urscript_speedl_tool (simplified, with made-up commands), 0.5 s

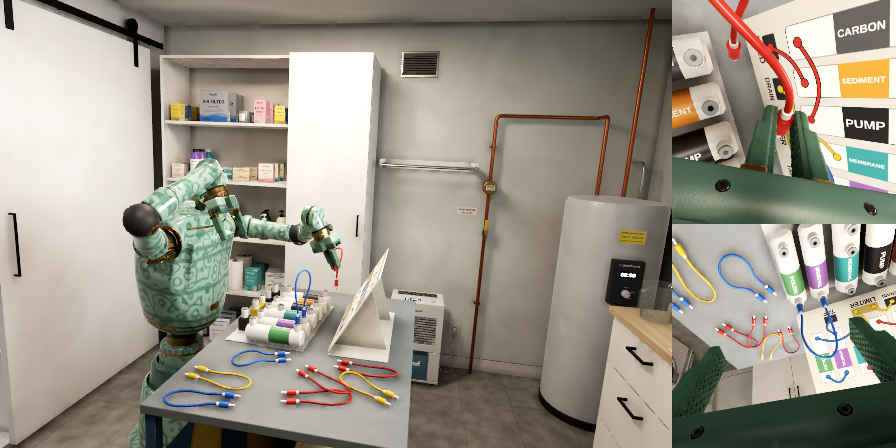R -318 282 1353, 40 91 -13, 31 1 95, 110. L 17 437 1576, 45 89 -1, 73 -37 -57, 13. Base. Camera 642, 1 17 98, 100 -4 0

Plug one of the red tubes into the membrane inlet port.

right: speedl(in_tool([0.000, 0.000, 0.000, 0.00, 0.00, 0.00]), a=5)
right: rq_move(0)
left: speedl(in_tool([-0.087, 0.010, -0.002, -0.29, 0.13, 0.66]), a=5)
left: rq_move(254)
set_base([0.000, 0.000, 0.000])
